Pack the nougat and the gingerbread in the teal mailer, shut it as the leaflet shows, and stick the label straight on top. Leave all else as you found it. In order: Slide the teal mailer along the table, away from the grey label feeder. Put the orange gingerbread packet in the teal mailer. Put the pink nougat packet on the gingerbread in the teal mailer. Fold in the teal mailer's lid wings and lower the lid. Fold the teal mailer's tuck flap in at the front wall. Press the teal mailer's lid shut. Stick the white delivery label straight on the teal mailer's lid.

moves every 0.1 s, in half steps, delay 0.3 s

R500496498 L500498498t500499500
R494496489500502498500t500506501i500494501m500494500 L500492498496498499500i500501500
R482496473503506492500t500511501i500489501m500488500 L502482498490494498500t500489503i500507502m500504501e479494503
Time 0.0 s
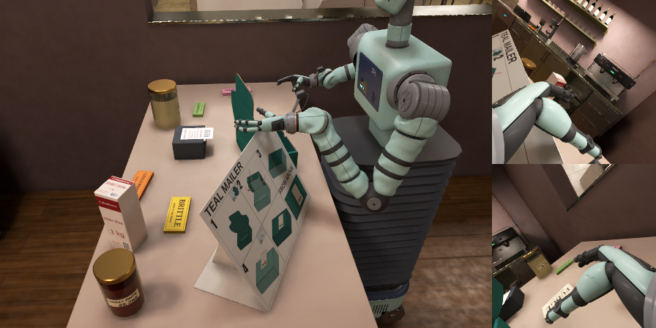C536 R545675640423520440438496579081t513490603i518589604m503590605e657638633 L501633492425507566566495575080t513510603i518411604m503411605e594681454

R469496453506510487500t500511501i500487501m500488500 L503472496483488495500t500498501i500502501m500503500e461488502
R453496434509514481500t500512500i500489500m500488500 L501464496477482494500i500501500m500503499e444480508
R445496425510516477500t500511500i500489500m500488500 L501458496473480494500m500501500e434474510
R443496421510516477500t500512500i500490500m500488500 L501454496471480492500e431470514
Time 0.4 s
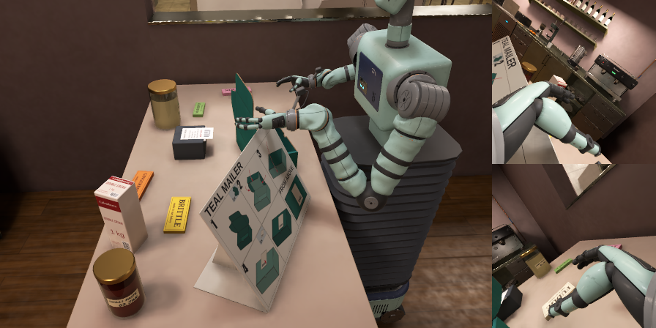C536 R542675636422524443441497580071t513498605i518580606m503581605e657640631 L501631492423512563564499577079t513505605i518415605m503412606e592681454

R441498420512516476500t500512500i500489500m500488500 L503456496471480492500e441472531
R441498420512518476500t500511500i500493500m500495500 L505460497471480492500e453476543
R443498421510518475500t500503500i500494500m500495500e400584424 L509466495471478492500e461478545
R443496421510516475500t500503500m500496500e390564449 L513472492473478492500
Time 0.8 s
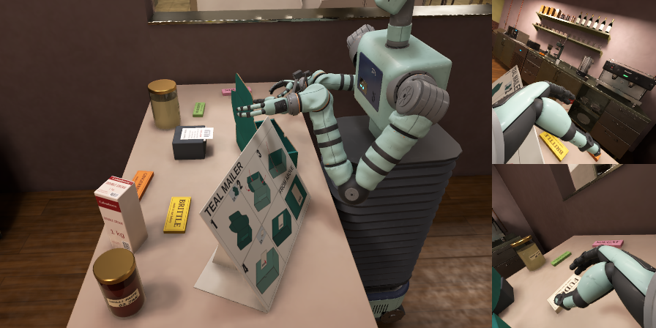C536 R530675620420540455451500587043t513511605i518567606m503567605e651660617 L501622491416528547552513585080t513507604i518415605m503414606e578675456

R443498421510516475500t500503499i500496499m500498499e382548466 L518478487473478492500
R443500421510518475500t501516496i500489497m500495498e375536469 L521482485473476490500
R453510424509514479500t500504499i500497499m500498499e394520480 L527490484475474490500
R466530430506508485500t501510497i500493498m500495499e425506499 L532498479477474490500
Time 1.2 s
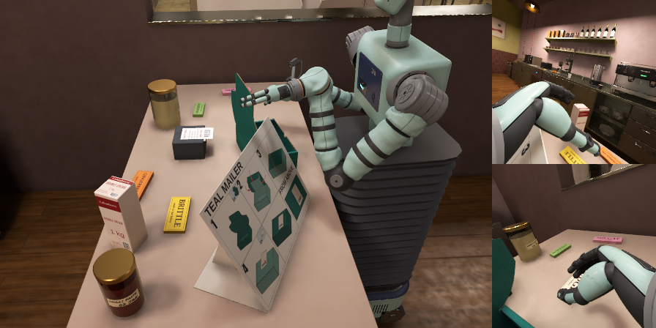C536 R516676602424557469463501593029t513518605i518559606m503560605e630679601 L502616489413542525539528588080t513507604i518414605m503414606e569670466

R482538447503504490500t500493502i500506502m500501502e455498513 L536504477477474488500
R495532467503502496500e481496515 L538508475477474488500
R501522482m500503501 L540512474477474488500
R501508492i500502500 L538514473479474489500
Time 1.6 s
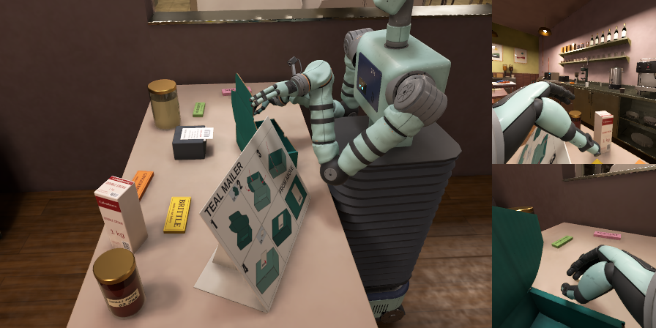C536 R507681587430569480472500596014t513528602i518552604m503556604e608684597 L508616484414551499525543587080t513507604i518414605m503414606e567668471

L530512476483478491500
L523508483487484494500
L514502490493490495500
hold
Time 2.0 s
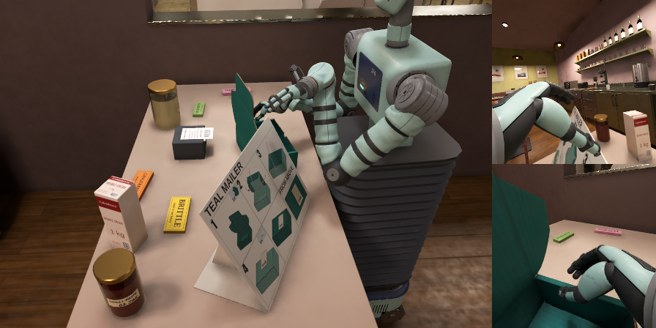C536 R506685583431569481473500596026t513520605i518558606m503559605e605683598 L517619478421556475512555583080t513507604i518414605m503414606e569670471

L502498498
hold
hold
hold
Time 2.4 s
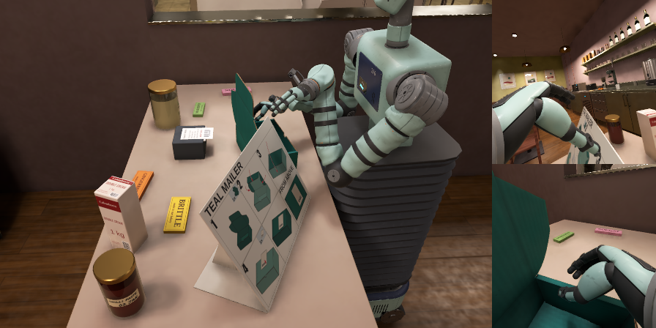C536 R506685583431569480473500596026t513520605i518559605m503559605e605683598 L519620476425557467509559581080t513507604i518414605m503414606e570670470

hold
R504494499 L504496499
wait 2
R500498498
R498508500
R496518499
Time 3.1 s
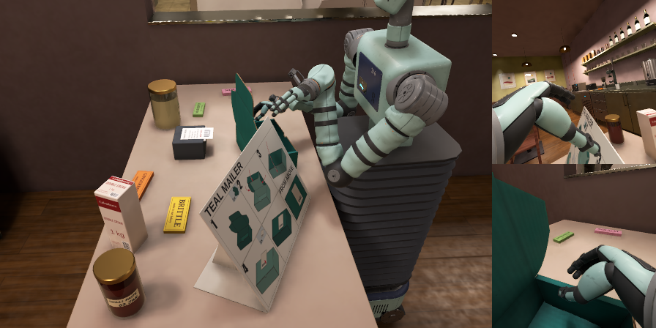C536 R506685583431569480473500596026t513520605i518559605m503559605e606683598 L519620476425557467509559581080t513507604i518414605m503414606e570670470

R496522499
R496524497
R496524497
R496518499e497498510
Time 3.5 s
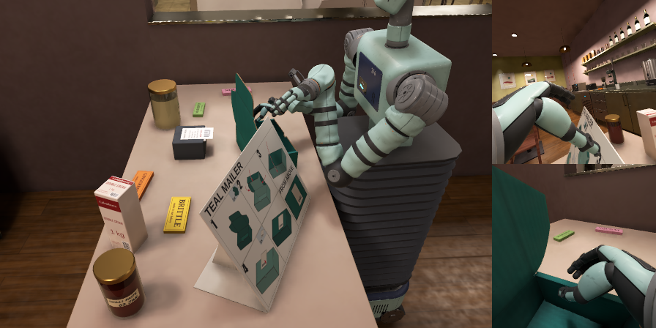C536 R505688583431569481473500596026t513520605i518559605m503559605e606683599 L519620476425557467509559581080t513507604i518414605m503414606e570670470

R498510500e495498509
hold
hold
Rt500504500i500497500m500497500
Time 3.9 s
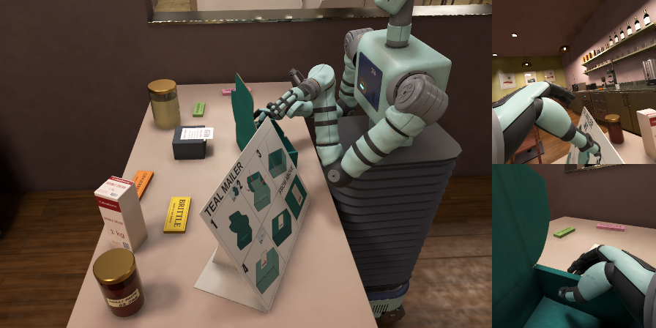C536 R504693583431569481473500596026t513520605i518559605m503559605e606683600 L519620476425557467509559581080t513507604i518414605m503414606e570670470

Rt500506500i500495500m500495500
R502496498t500506500i500495500m500495500
Rt500505500i500495500m500495500
Rt500505500i500495500m500495500
Rt500505500i500495500m500495500
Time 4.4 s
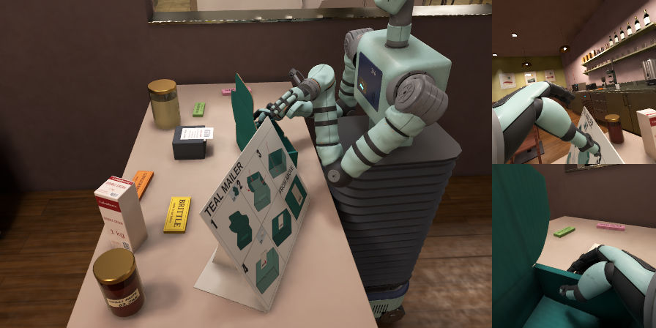C536 R504693583431569480473500596019t513524605i518555605m503555605e605683600 L519620476425557467509559581080t513507604i518414605m503414606e570670470

Rt499505500i500494500m500495500
Rt499500500i500497500
Rt500508497i500495498m500498498
Rt501516494i499492496m500496497
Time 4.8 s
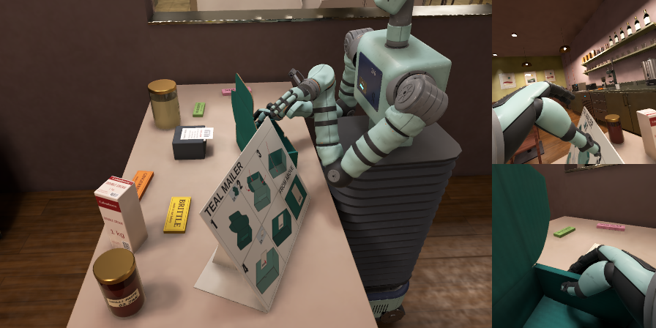C536 R504693583431569480473500596009t513529605i518550606m503550606e605683600 L519620476425557467509559581080t513507604i518414605m503414606e570670470

Rt502521491i499489495m500495497
Rt502519492
Ri499488495m501494497
hold
hold
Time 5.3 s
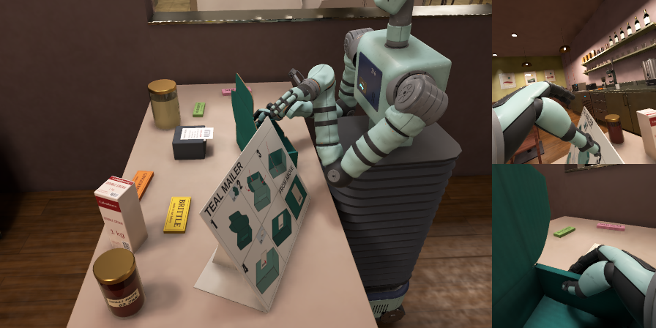C536 R504693583431569480473500596006t513531604i517549605m504549605e605683600 L519620476425557467509559581080t513507604i518414605m503414606e570670470

R513496508500502500500 L493496479499504496500
R528496516500506500500 L483494455498508490500
R539496526500510500500 L472494431494512483500e486492443
R547496534500512500500 L465494414493518479500e487488427
R549496540500512500500 L460492405493520477500e491486426
R548498544500512500500 L458492405493518477500e493482426
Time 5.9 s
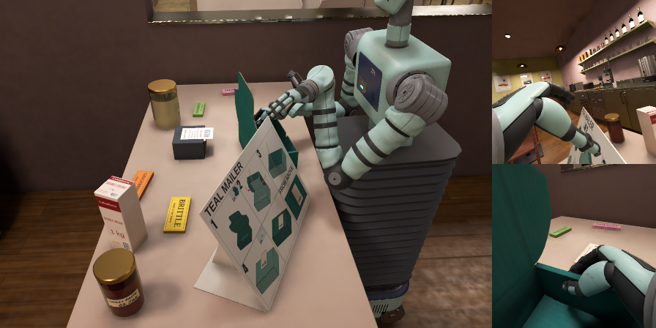C536 R508693586430570482476500597006t513531604i517548605m504549605e608683601 L516620469427561469516559579080t513507604i518414605m503414606e570670467

R547498548500512500500 L458492405494518475500e493476424
R543498553500512500500 L456492404494520475500
R538498556502512500500e537484520 L456492402493520477500
R536498556502512500500e533484521 L456494402493520477500
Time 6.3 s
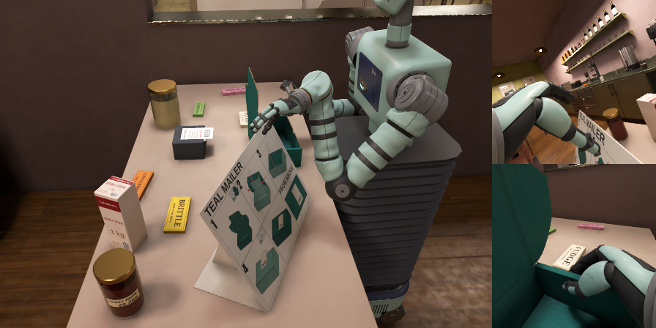C536 R518693595429570489484500599006t513530604i517548605m504549605e619681603 L507619449435572476538558572080t513507604i518414605m503414606e567667451

R532496557500512500500e531484521 L456494404493520477500
R527496561500512500500e527484520 L456492402491518476500
R525498562500512500500e523484520 L456492404492518474500
R523498564500510500500e521482521 L456494404494520475500
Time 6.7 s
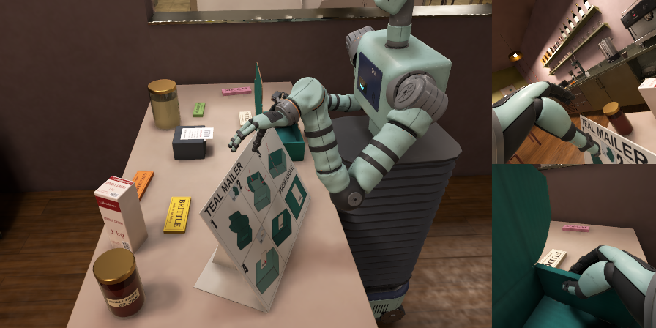C536 R526693608428570495493500600006t513530604i517548605m504549605e628677607 L497619428447583481559552562080t513507604i518414605m503414606e566660435

R519496564500510500500e517482523 L456492404493520477500
R516496565500510500500e513484524 L456492404493518477500
R512498567502508500500e509486524 L456494404493518477500
R510498566502508500500e507486523 L456496406493520477500
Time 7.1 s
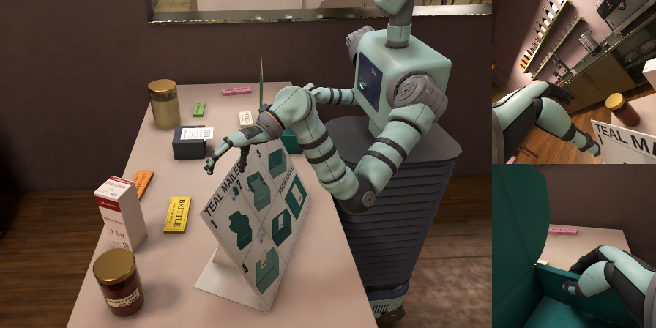C536 R531693622428570501501500600006t513530604i517548605m504549605e634673612 L487618407462591484576541550080t513507604i518414605m503414606e567648419

R509498562500508500500e503484523 L455494408491520476500
R505498557500508500500e501486522 L459494413491516478500
R505496547500506500500 L470494433494512483500
R505496531500504500500 L481496455496510489500
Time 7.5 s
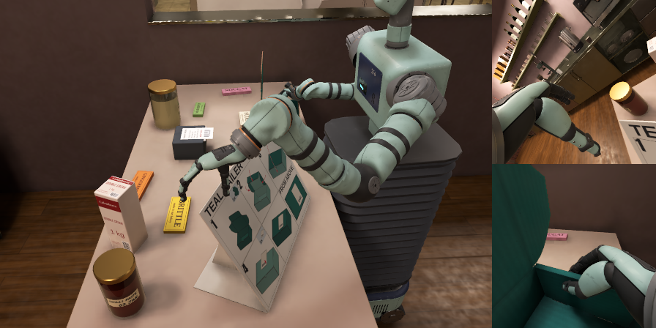C536 R533693637428569506507500600006t513531604i517548605m504549605e637669618 L477618386477596484589527536080t513507604i518414605m503414606e564632412

R504498515 L491496476
hold
hold
hold
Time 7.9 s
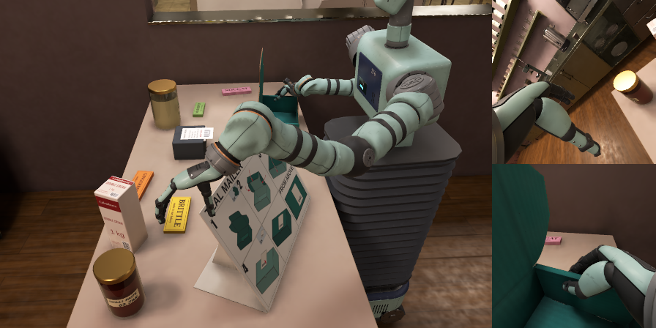C536 R534693645429570508511500599006t512531604i517548605m504549605e637667622 L471618373487598483595517526080t513507604i518414605m503414606e557614413

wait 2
R502498502
L503496505
Rt504518493m499494498
hold
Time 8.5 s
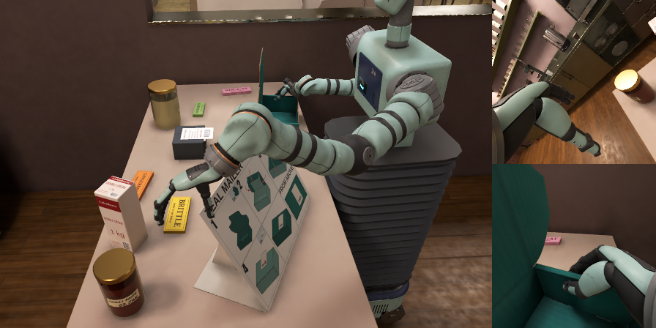C536 R534693645429569508511500599006t512531604i517548605m504549605e637667622 L471618372487597482595518526080t513507604i518414605m503414606e557613413

hold
Rt502510497i500494498m501497499
Rt499500500i500499500m501500500
Rt500499500i500501500m501501500
Rt500499500i500502500m500502500
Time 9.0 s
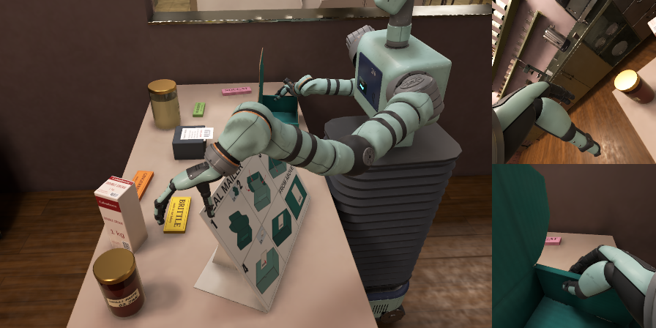C536 R534693646429570508511500599006t513530604i517548605m503549605e637667622 L471618373487598482595518526080t513507604i518414605m503414606e557613413

Rt500499500i500502500m500502500
Rt500498500i500503500m500503500
Rt501491500i500508500m500508500
Rt501491500i500509500m500508500
Ri501507500
Rm500503500
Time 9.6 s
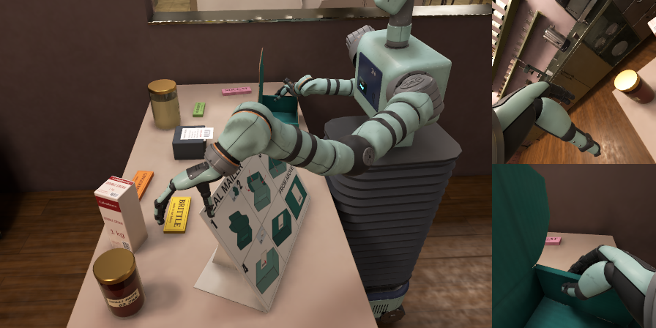C536 R534693646429569508511500599013t512527605i517552605m504553605e637667622 L471617373487598482595518526080t513507604i518414605m503414606e557613413

Rt500498500
hold
hold
hold
hold
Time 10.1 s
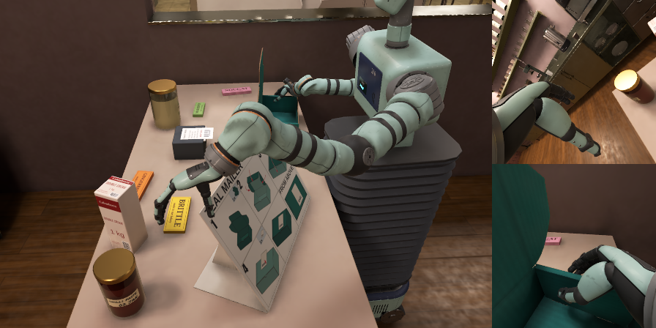C536 R534693646429569508511500599030t513518605i518561605m503560605e637667622 L471617373487598482595518526080t513507604i518414605m503414606e557613413

hold
R502490500
R504474501
R507456497502500500500t500495500i500505500m500505500
R509444491504500501500t500490500i500511500m500511500e501496504
R505442479510498502500t500485500i500515500m500515500e496502501
R498452461518496503500t500482500i500517500m500517500e489512490
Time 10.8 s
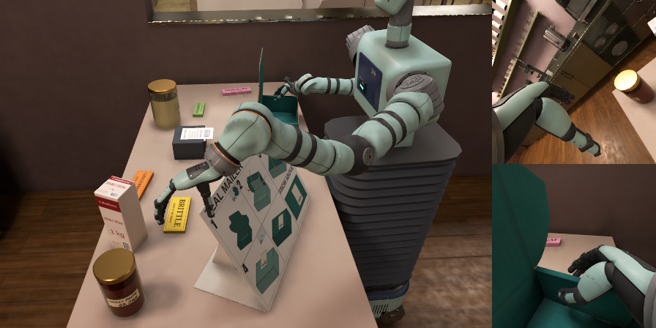C536 R534691646429570508511500599030t513518605i518561605m503560605e637667622 L471617373487598482595518526080t513507604i518414605m503414606e557613413

R492466456520496503500t500486500i500513500m500513500
R493478467516496502500
R495488479510496502500
hold
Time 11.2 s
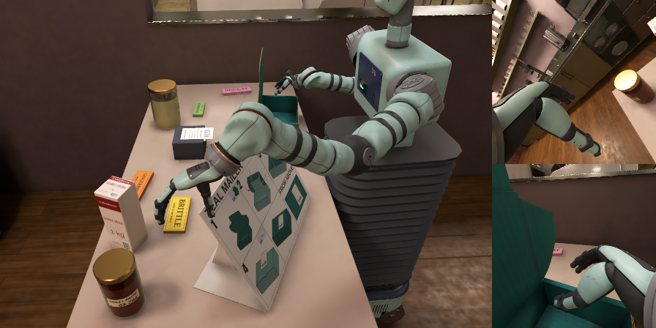C536 R535679641428568513510492599060t513504605i518576606m503576606e636668621 L471618373487597482595518526080t513507604i518414605m503414606e557613413

R502498500
hold
hold
B499498496
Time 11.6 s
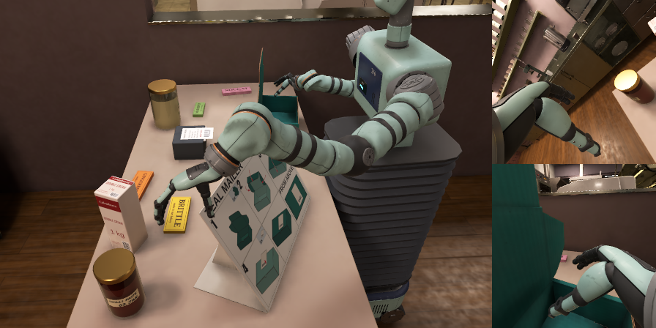C536 R533676635427566517508484598076t513495605i518584606m503583606e635669619 L471618373487598482595518526080t513507604i518414605m503414606e557613413

B497491484
B494481467
L504490513498500500500 B490472452
B487466442
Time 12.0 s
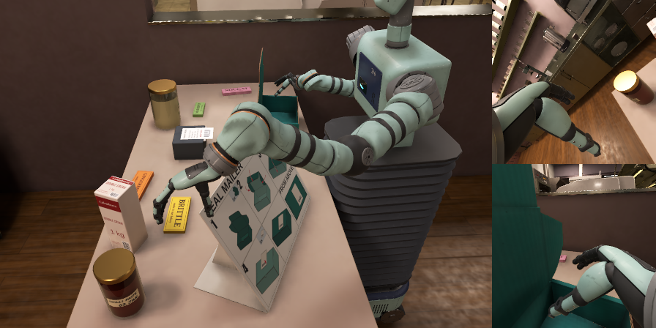C536 R535676637427566517509484598076t513495605i518584606m503583606e635669620 L469618374486598483595518525080t513507604i518414605m503414606e557613414

B486463436
B486463435
B487466440
B489472449
